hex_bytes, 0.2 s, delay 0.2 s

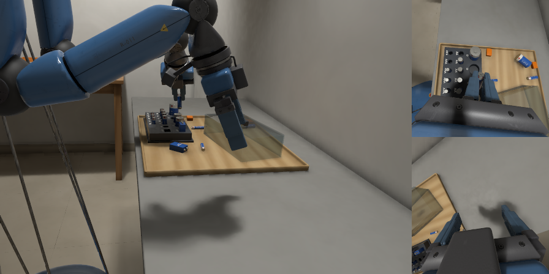R 71 183 591, 41 91 8, -7 12 -99, 94. L -71 219 1044, 4 80 60, 100 -9 5, 13. Base. Camera 1121, 2 32 95, 100 -7 0

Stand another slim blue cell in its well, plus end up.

8008008008008008000006E577E739798AC28BDFF0800800800
